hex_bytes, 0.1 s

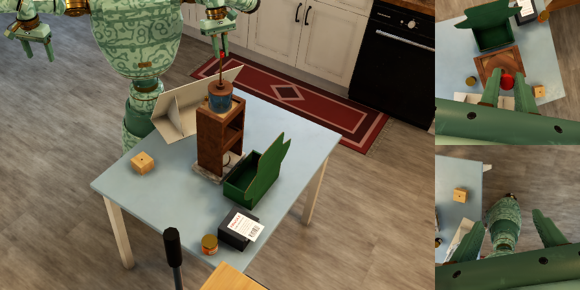R -608 862 1265, 0 100 2, -97 -1 24, 72. L 22 832 1245, 14 93 -33, -90 -1 -43, 20. Base. Camera 1402, 1 72 70, 100 -1 0

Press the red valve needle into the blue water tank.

8008008008008008005787F67FF817800800800FF2800800800
